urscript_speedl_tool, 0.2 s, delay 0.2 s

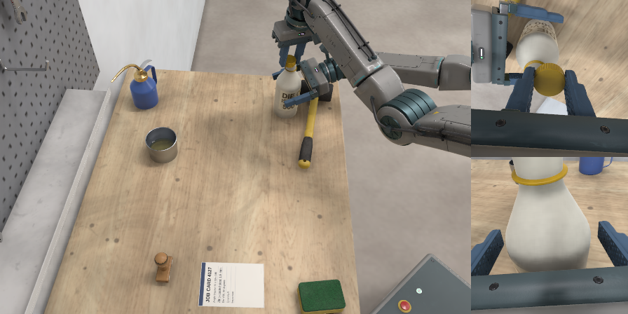R 143 883 935, -93 28 -23, -24 0 97, 106. L 150 763 919, -7 100 6, -93 -4 -36, 32. Camera 1878, 1 79 61, 100 -1 0

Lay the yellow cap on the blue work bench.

speedl(in_tool([-0.003, 0.000, -0.083, 0.06, 0.00, -0.01]), a=5) # right
rq_move(1) # right
speedl(in_tool([0.107, 0.064, 0.001, -0.09, -0.09, 0.72]), a=5) # left
rq_move(255) # left
